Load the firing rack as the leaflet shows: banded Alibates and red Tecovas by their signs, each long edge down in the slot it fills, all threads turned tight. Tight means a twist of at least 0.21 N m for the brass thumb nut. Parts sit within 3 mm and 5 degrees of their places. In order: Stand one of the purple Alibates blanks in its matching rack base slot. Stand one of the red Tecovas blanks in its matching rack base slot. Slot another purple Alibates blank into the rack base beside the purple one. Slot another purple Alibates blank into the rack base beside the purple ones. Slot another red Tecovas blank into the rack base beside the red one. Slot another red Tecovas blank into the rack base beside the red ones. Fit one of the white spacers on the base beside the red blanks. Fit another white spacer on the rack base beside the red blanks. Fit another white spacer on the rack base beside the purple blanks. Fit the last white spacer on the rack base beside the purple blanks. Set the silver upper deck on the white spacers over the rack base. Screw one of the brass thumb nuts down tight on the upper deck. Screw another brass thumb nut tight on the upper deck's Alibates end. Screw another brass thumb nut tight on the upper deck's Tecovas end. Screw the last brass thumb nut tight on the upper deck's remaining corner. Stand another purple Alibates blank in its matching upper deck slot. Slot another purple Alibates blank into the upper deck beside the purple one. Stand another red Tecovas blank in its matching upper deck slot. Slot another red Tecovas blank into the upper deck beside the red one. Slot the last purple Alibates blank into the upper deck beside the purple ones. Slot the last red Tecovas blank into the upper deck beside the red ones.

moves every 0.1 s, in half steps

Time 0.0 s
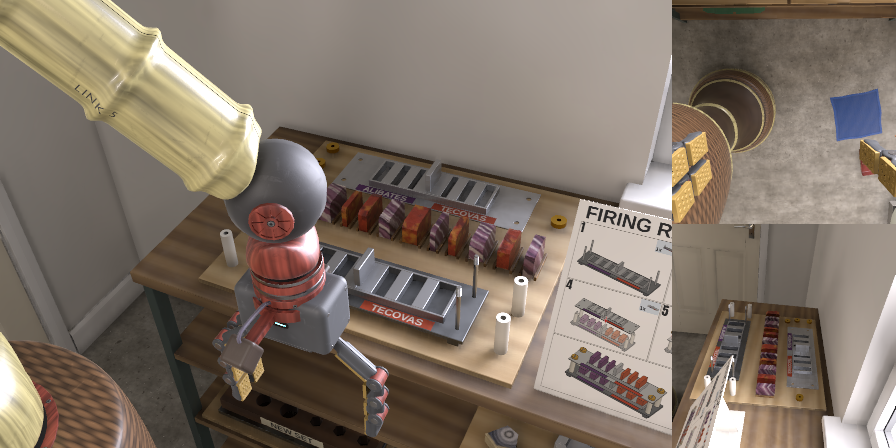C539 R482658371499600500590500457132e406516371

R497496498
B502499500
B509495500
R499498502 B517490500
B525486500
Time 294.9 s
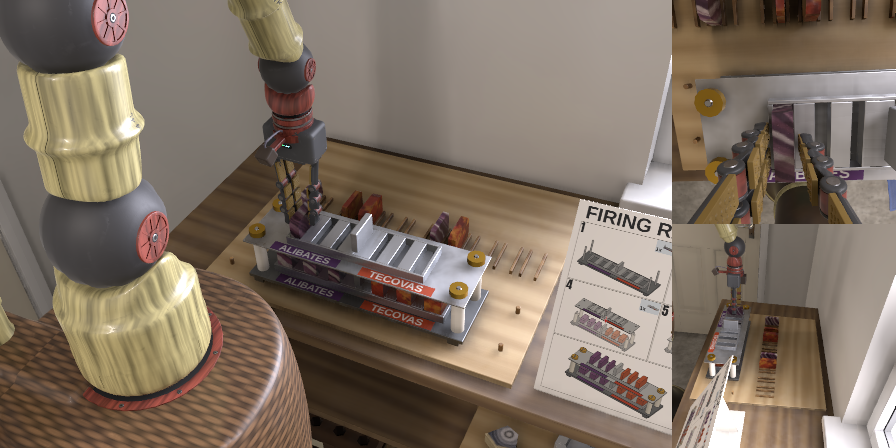C539 R470700506498600500589502454027e452540457

R502440501
R501424519
R498434540
R498474570
R497520590
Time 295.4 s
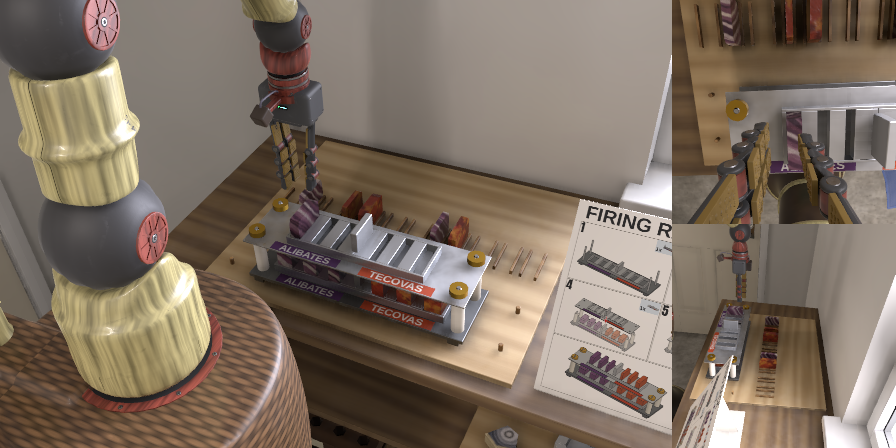C539 R470686514499600501589501454027e449534453

R497550595498500499500
R498552593
R498552589
R498552586
R496556585503500499500
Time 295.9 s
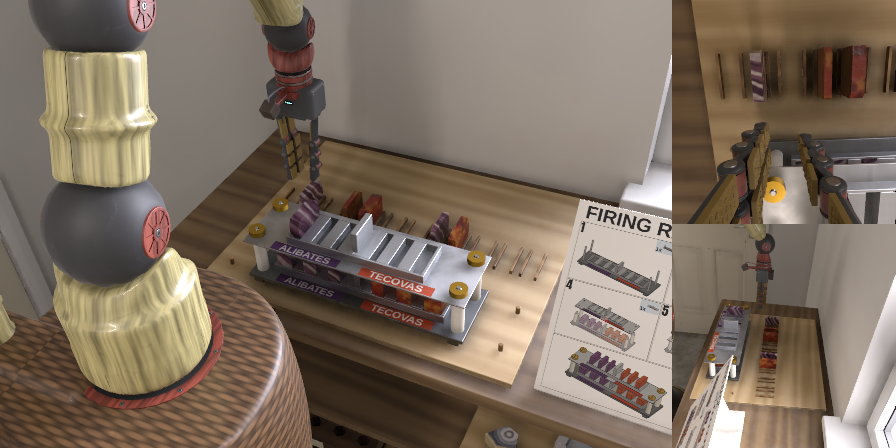C539 R469701539499600498589500454027e451551475

R497558583
R499558564
R499552538503500499500
R501530514
hold
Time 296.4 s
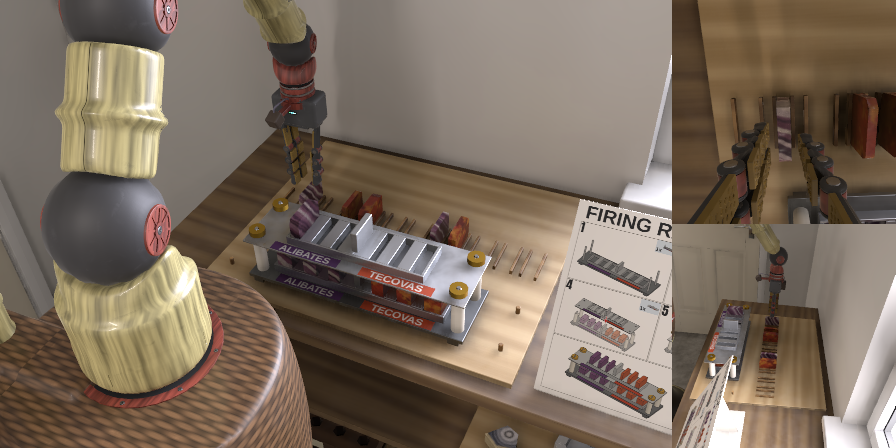C539 R468715554500600498589499454027e452566487

R500496496
hold
hold
hold
R502498501
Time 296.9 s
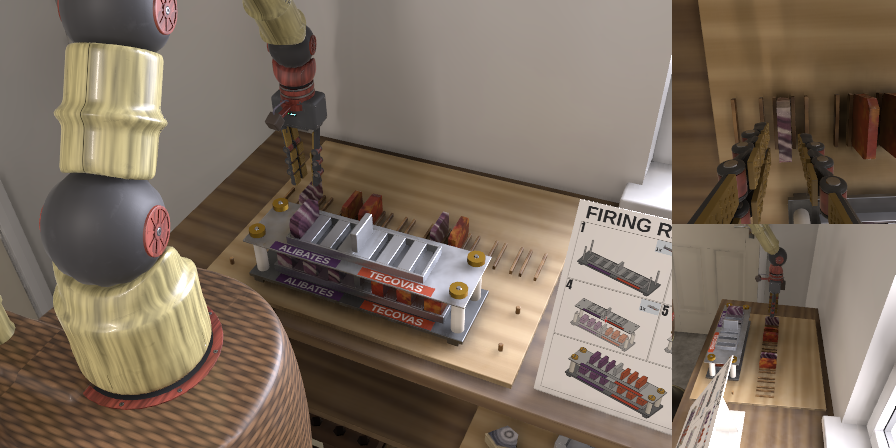C539 R468715554500600499589500454027e452566487

hold
hold
hold
R501516498
R501534498
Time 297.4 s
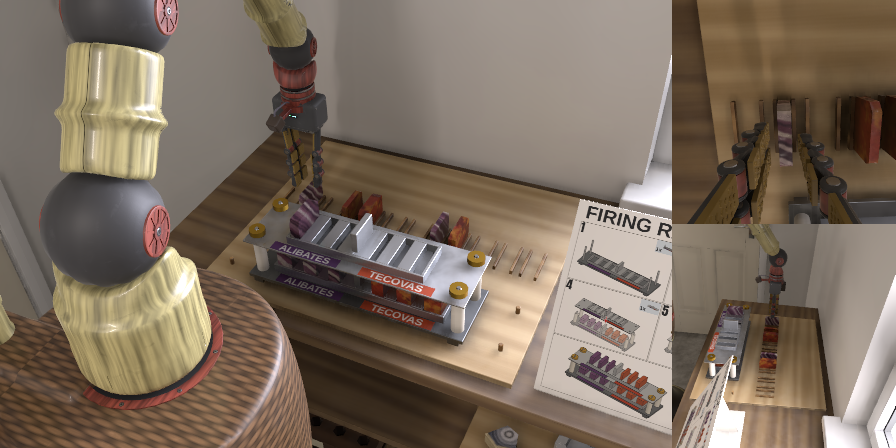C539 R468718554500600499589500454027e452567488

R502540497
R503528499
R502516497
R500508496
hold
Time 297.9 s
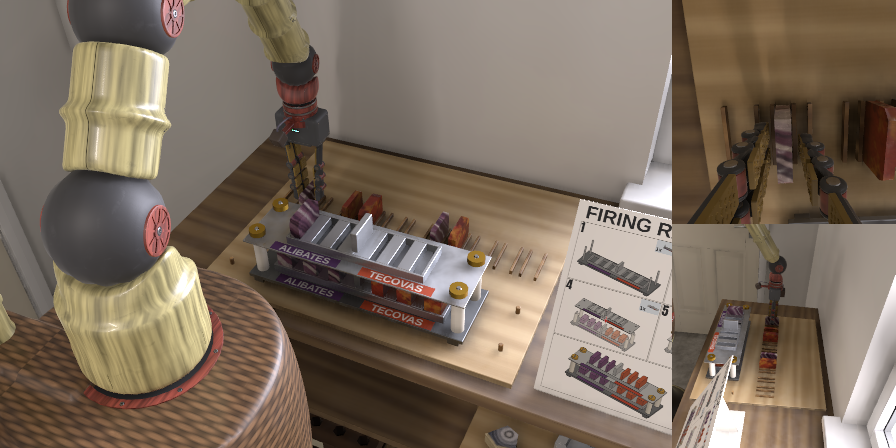C539 R469724554500600499589500454027e453572490

hold
R501496498500500500473
hold
hold
hold
hold
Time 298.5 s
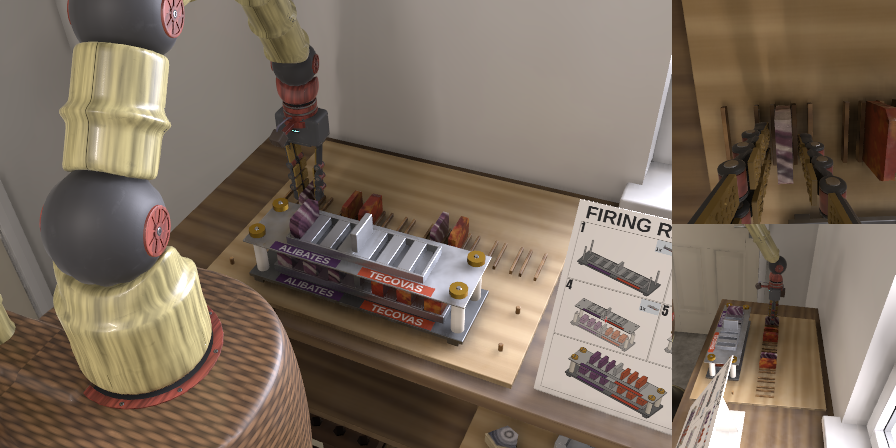C539 R469724554500600499589500454024e453572491

hold
hold
hold
hold
hold
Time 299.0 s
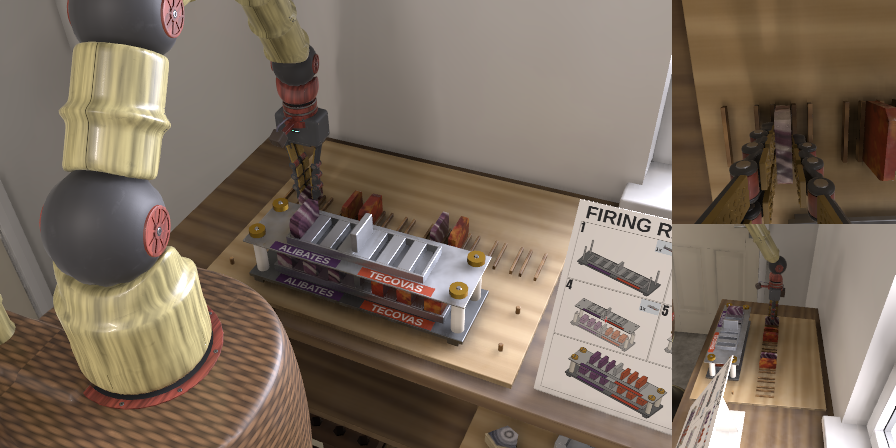C539 R469724554500600499589500454013e453572490

hold
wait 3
R500494496
hold
hold
hold
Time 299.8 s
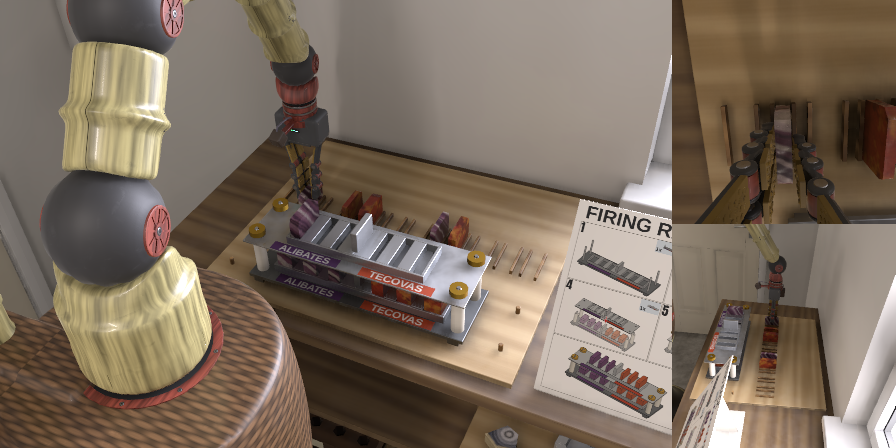C539 R468724554500600499589500454013e453572490

R502466497
R500434496
R501404489
R504392477
R509390464
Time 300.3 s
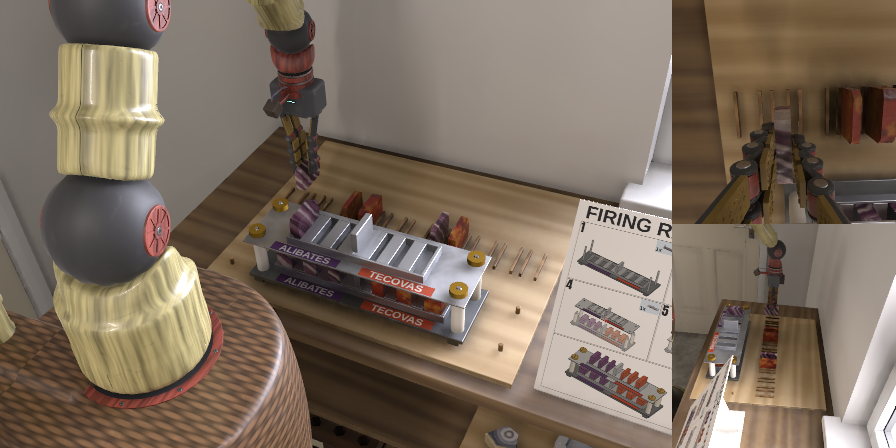C539 R469704551500600500589500454013e451559483

R511398449
R513412432
R518426416
R518444402
R520458394
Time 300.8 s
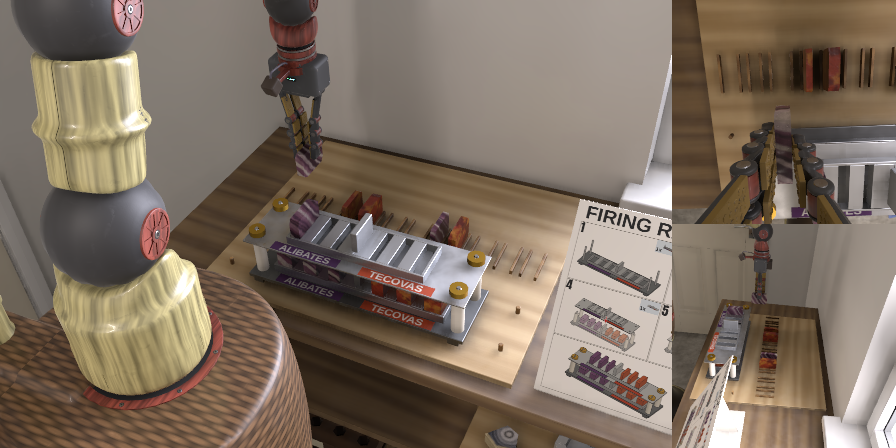C539 R473685531500600500589500454013e451540464

R522470391
R521480390
R521498390
R520520399
R515544428
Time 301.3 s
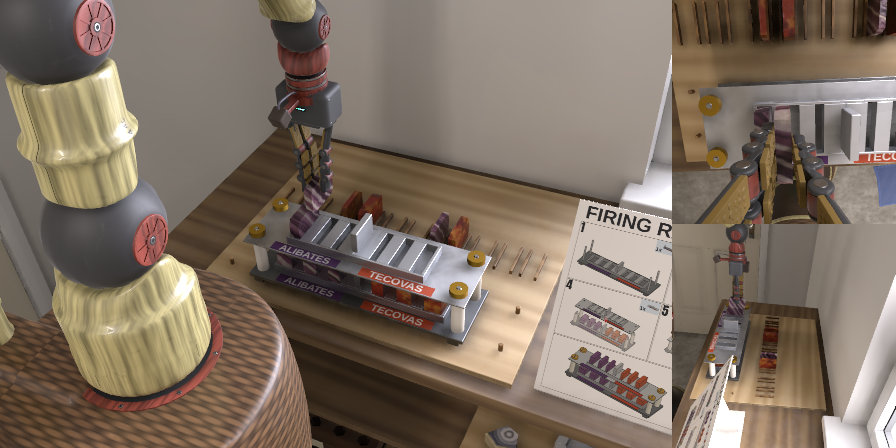C539 R478685504499600500589501454013e452531447

R508554461
R503538483
hold
hold
hold
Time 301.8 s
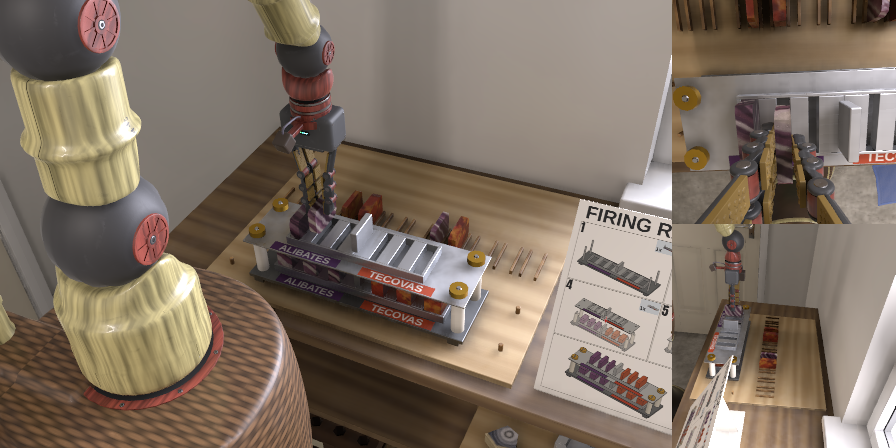C539 R478692501500600499589500454013e454534449

hold
hold
R503498499
R503498499
hold
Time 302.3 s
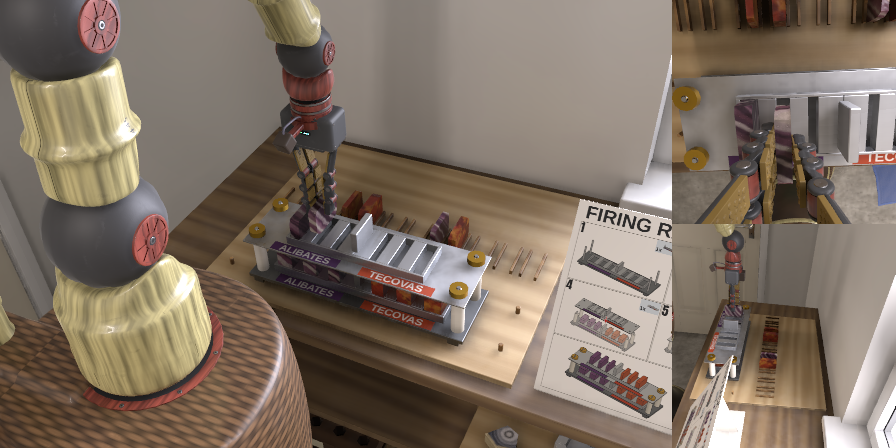C539 R479692501500600499589500454013e454535449

hold
R501504498
R501512498502500501500
R501518498
R501520498
R502522497
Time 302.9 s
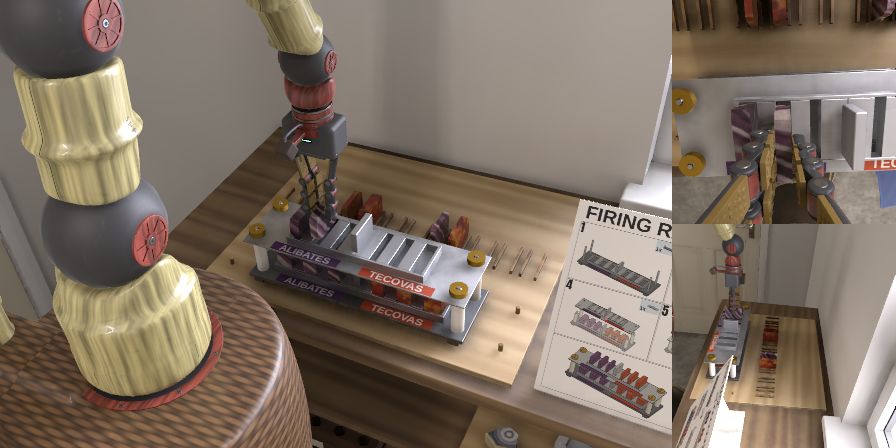C539 R479696501499600500589501454013e456537452

R502520497
R499512497
R499506497
R501502498
hold
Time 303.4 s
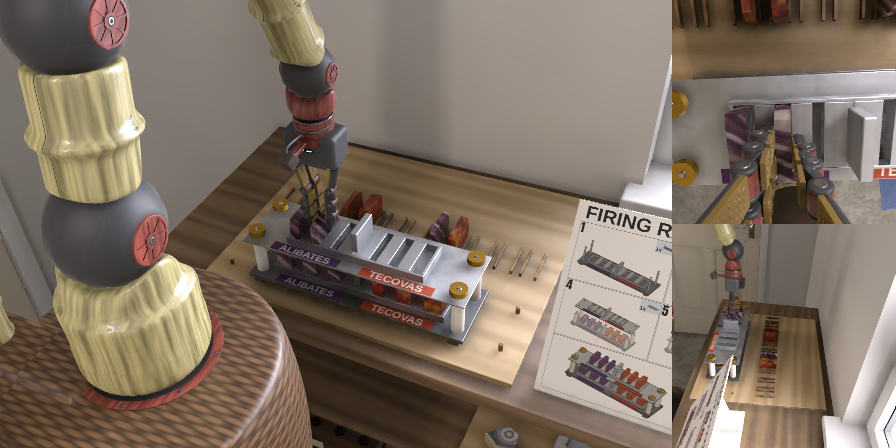C539 R479700501499600500589501454013e457540454

hold
hold
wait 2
R498494495
hold
hold
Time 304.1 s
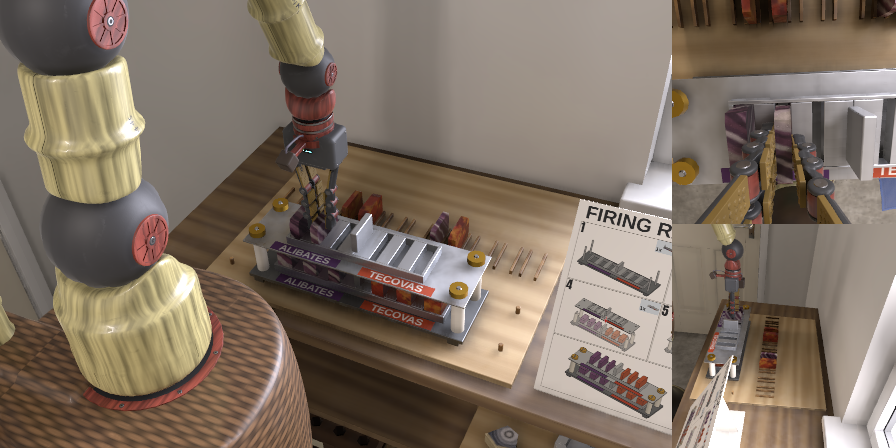C539 R479700501499600500589501454013e457539454

hold
R501498498500500500511
hold
hold
hold
hold
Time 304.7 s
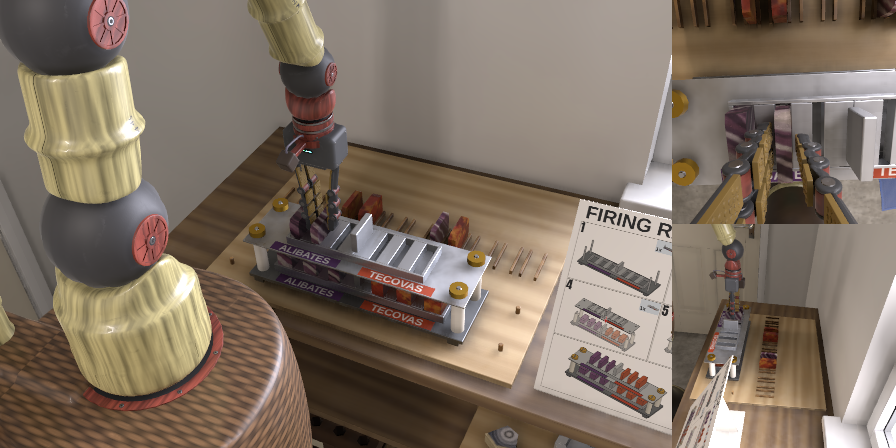C539 R479700501499600500589500454024e457539454

hold
hold
hold
R501470498
R501440498500500500506
R507416508
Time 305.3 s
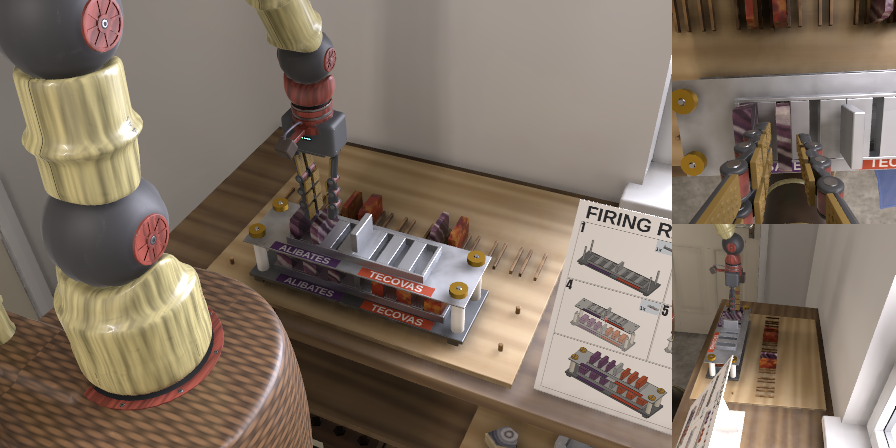C539 R479692501500600500589500454024e455536450

R512418520
R525460549
R538514572
R544552580
R544560577
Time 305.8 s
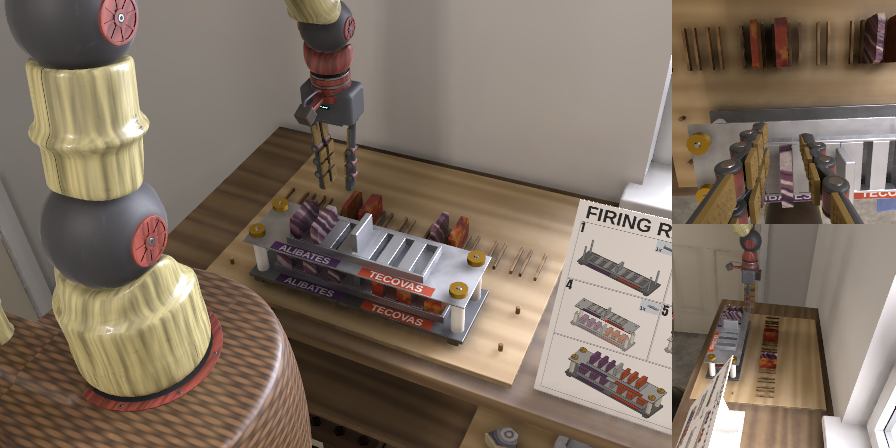C539 R487692517499600499589500454030e458538457

R538560572
R537558569
R536562566
R535566564
R527564550
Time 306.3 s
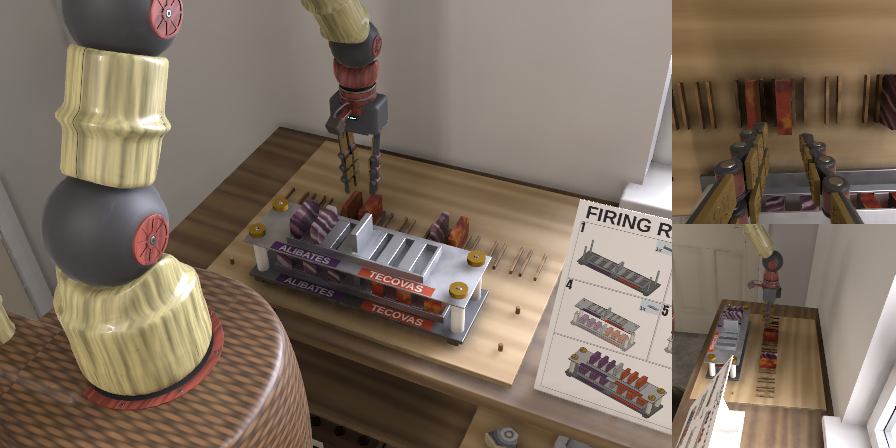C539 R496709536499600499589500454030e467557474

R519554531
R508530511
Re505512519
R499496497
hold
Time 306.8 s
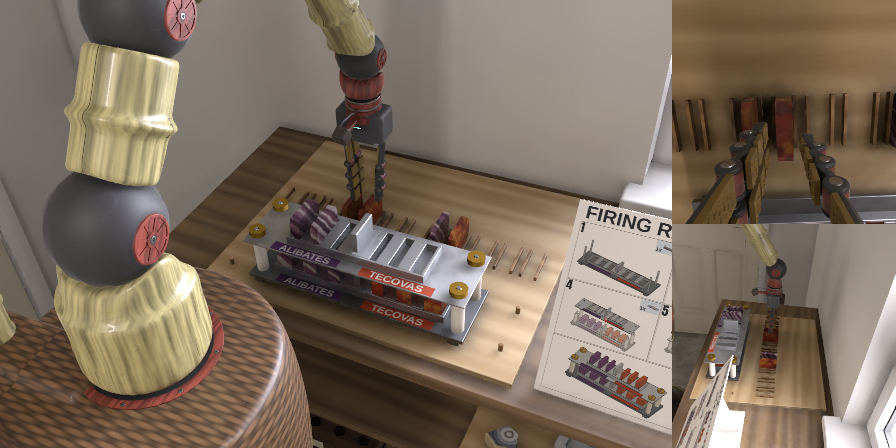C539 R498715538499600500589500454030e469563479

R503502499
R503516499
R501534498
R499538497
R501530498
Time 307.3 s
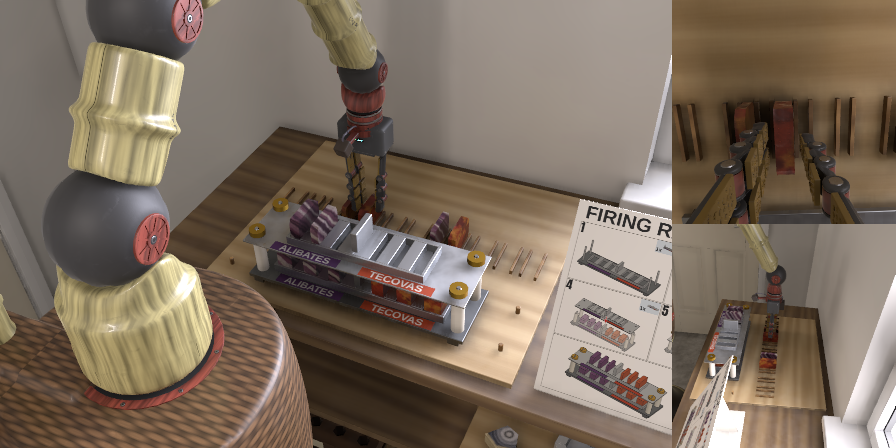C539 R498722539499600499589500454030e470568481

R501516498
R500508496
hold
hold
R501498498500500500470
hold
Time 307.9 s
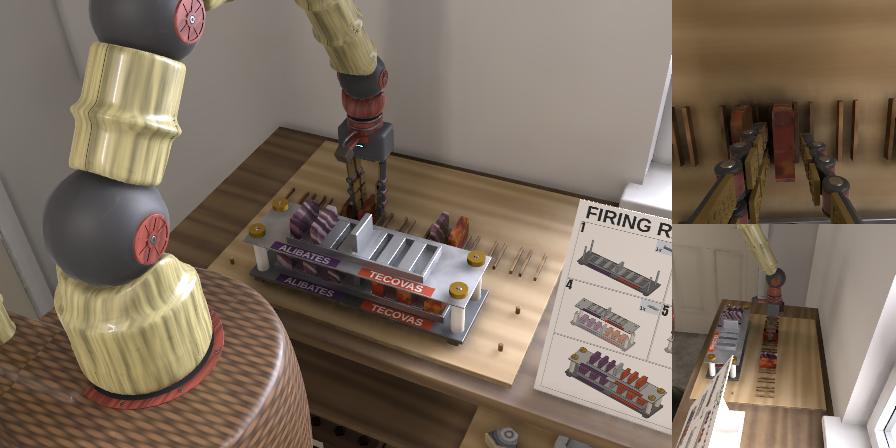C539 R498724539500600500589500454030e471570482

hold
hold
hold
hold
R499496497
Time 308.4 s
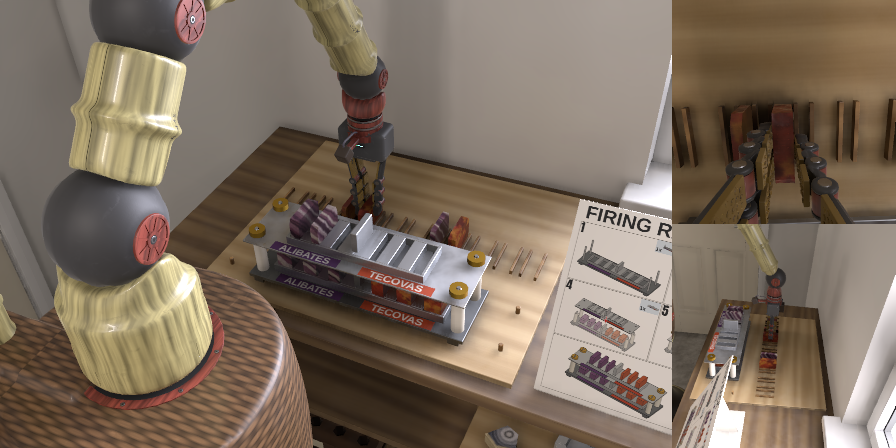C539 R498724539500600500589500454017e471570482

hold
hold
hold
hold
hold
R502468497
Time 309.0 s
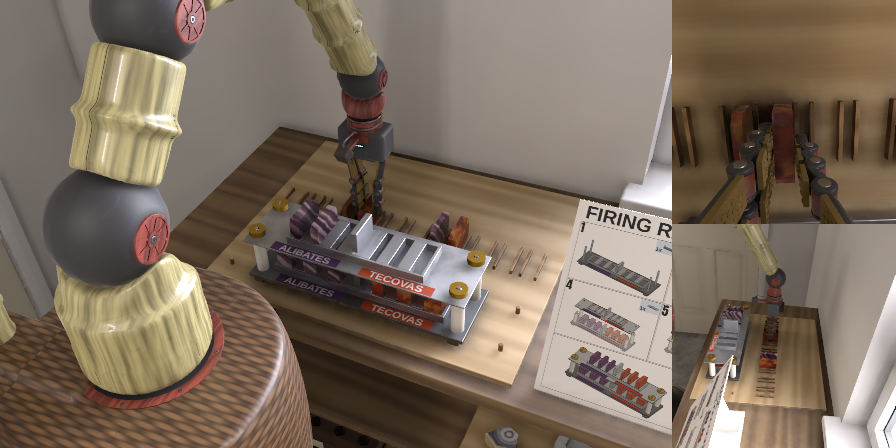C539 R498724539500600500589500454017e471570482

R501436494
R505408487
R508398473
R518400452
R525414436
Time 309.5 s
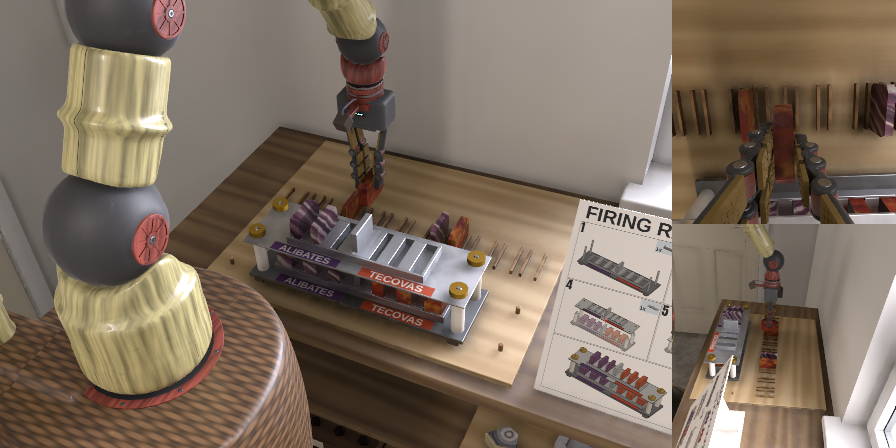C539 R500703533500600500589500454017e468553472

R532436419
R535452409
R537466401
R537476397
R536482394
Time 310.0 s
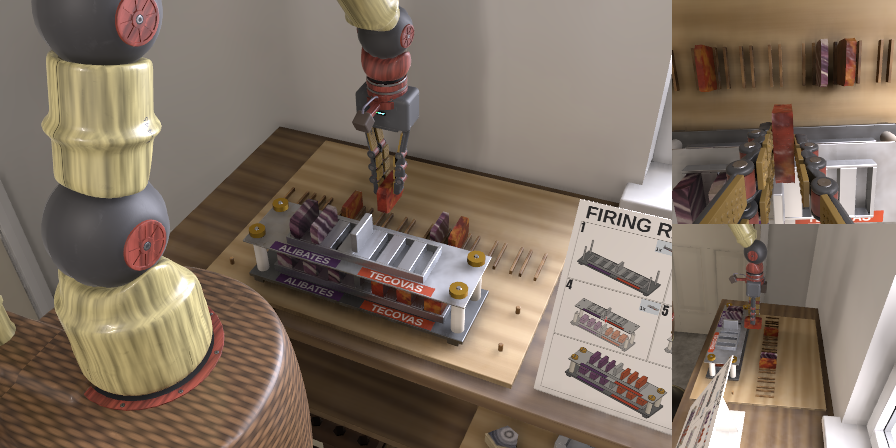C539 R509691510499600501589501454017e470541455

R537484397
R537486397
R535494398
R529506415
R522516437
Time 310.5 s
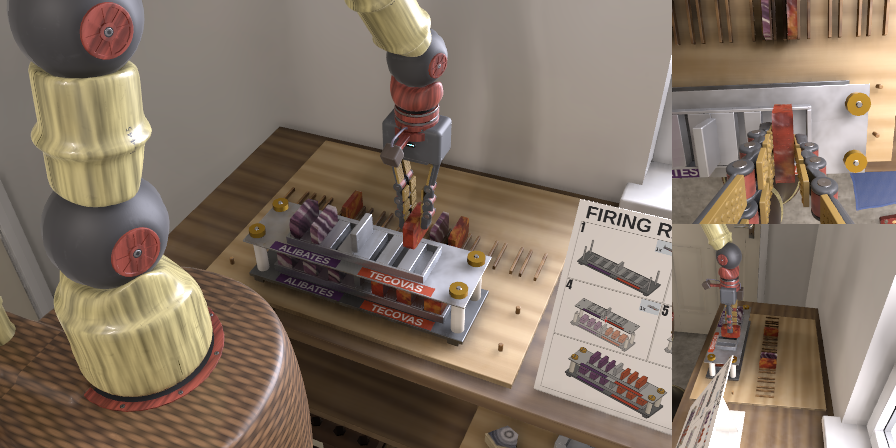C539 R518690484499600501589501454017e473536441

R512514466
hold
hold
hold
Re504496509
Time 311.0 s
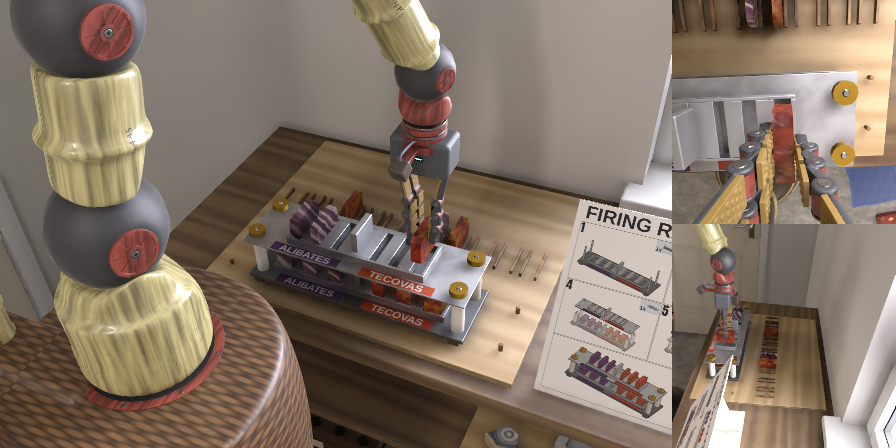C539 R520692480499600500589500454017e475537440

hold
R498500499
R498506499
R498514499
R498518499
